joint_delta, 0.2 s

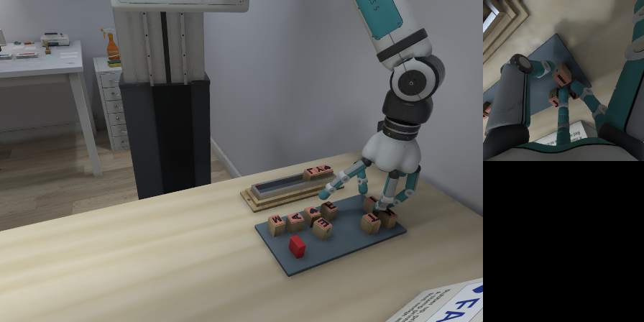R joints -37 76 64 0 41 27, 574 391 48, 0 -1 -100, 98 18 0, 34, tips 0 -35 146, 111 -36 130, 12 17 146, -12 16 147, -111 -36 130. Torso joints 868. Camera 995 -22 441, -82 23 -52, 25 97 4

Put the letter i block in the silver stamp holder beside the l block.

R499498506500494501501t500500500i500500500m500500500r500500500l500500500
